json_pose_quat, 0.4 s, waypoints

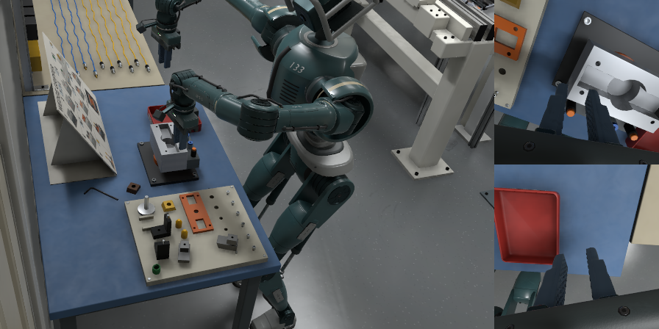R 392 -341 164, 1 0 -100, 29 -96 0, 24. L 435 30 120, 0 0 -100, 21 -98 0, 23. Base. Camera 821 1250 1155, -34 -68 -65, -93 34 13
{"right": {"position": [0.392, -0.341, 0.164], "rotation": [0.002, -0.989, -0.148, -0.005], "gripper": 0.024}, "left": {"position": [0.435, 0.030, 0.120], "rotation": [0.002, 0.994, 0.107, 0.001], "gripper": 0.023}, "base": [0.000, 0.000, 0.000]}

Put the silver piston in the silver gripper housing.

{"left": {"position": [0.535, 0.137, 0.110], "rotation": [0.001, 0.946, 0.326, 0.002]}}
